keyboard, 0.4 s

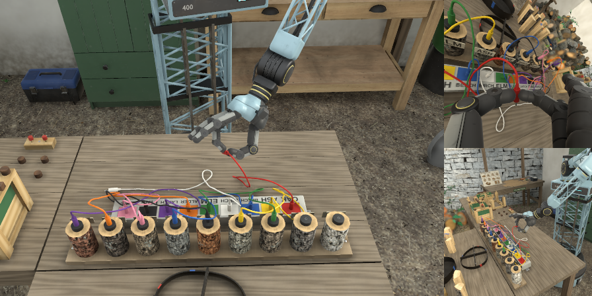R -3 746 774, -53 60 -60, -80 -59 11, 3, tips 0 -16 157, 30 96 176, 0 10 160, -30 95 176. Camera 1751, -1 69 73, 100 1 0

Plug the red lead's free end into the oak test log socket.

> d82 r3 s51 k24 e9 l6 x3
